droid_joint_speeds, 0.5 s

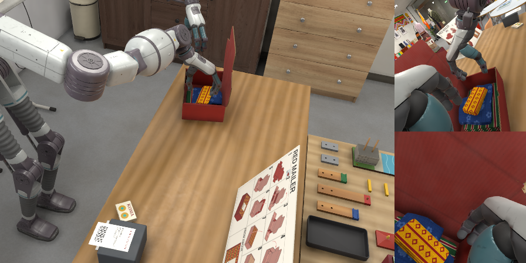R joints 89 6 -91 80 38 -73 75, 749 225 130, -2 -2 -100, 99 13 -2, 70, tips 21 13 153, 30 103 155, 6 104 154. L joints 41 70 -27 96 105 -55 -48, 656 443 198, 11 -14 -98, -61 78 -18, 84, tips 22 -5 153, 30 -110 155, 6 -110 154. Torso joints 524. Base. Camera 986 -1057 1050, -14 74 -66, 97 25 8

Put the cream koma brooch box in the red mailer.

[0.01, 0.62, -0.03, 0.54, 0.06, 0.23, -0.26, 0.41, 0.000, 0.000, 0.000, 0.000, 0.000, 0.000, 0.000, 0.000, 0.000, -0.01, 0.00, 0.00, 0.00, 0.00, 0.00, -0.01, 0.29, 0.000, 0.000, 0.000, 0.000, 0.000, 0.000, 0.000, 0.000, 0.000, 0.002, 0.000, 0.000, 0.000]
